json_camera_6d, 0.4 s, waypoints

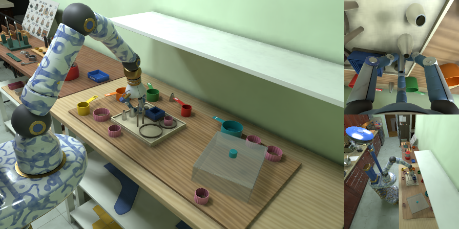R -152 -24 1322, 5 75 65, -48 -56 68, 18, tips 0 -17 146, 14 9 146, -15 8 146. Base. Camera 1585, 6 -85 -52
{"arm": {"position": [-0.152, -0.024, 1.322], "rotation": [-0.876, 0.348, -0.336, -0.481, -0.556, 0.678], "gripper": 0.018, "thumb": [0.000, -0.017, 0.146], "index": [0.014, 0.009, 0.146], "middle": [-0.015, 0.008, 0.146]}, "base": [0.000, 0.000, 0.000]}

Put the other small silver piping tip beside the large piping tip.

{"arm": {"position": [-0.152, -0.023, 1.323], "rotation": [-0.875, 0.348, -0.336, -0.481, -0.556, 0.678], "gripper": 0.023, "thumb": [0.000, -0.020, 0.146], "index": [0.017, 0.011, 0.146], "middle": [-0.018, 0.010, 0.146]}, "base": [0.000, 0.000, 0.000]}
